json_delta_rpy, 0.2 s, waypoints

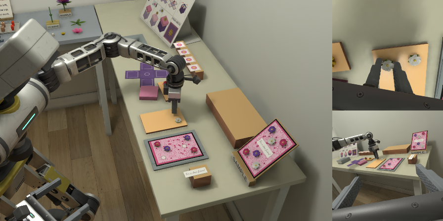R 334 -200 180, 48 87 -7, 87 -49 -2, 110. L 500 382 33, 0 0 -100, 14 -99 0, 24. Base. Camera 692 -668 929, -16 74 -65, 98 21 0

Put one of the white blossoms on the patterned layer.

{"right": {"position": {"x": -0.1, "y": -0.1, "z": -0.2}}, "left": {"position": {"x": 0.0, "y": 0.0, "z": 1.5}, "grip": 0.20}, "base": {"forward": -0.1, "left": 0.1, "turn_left": 0.0}}
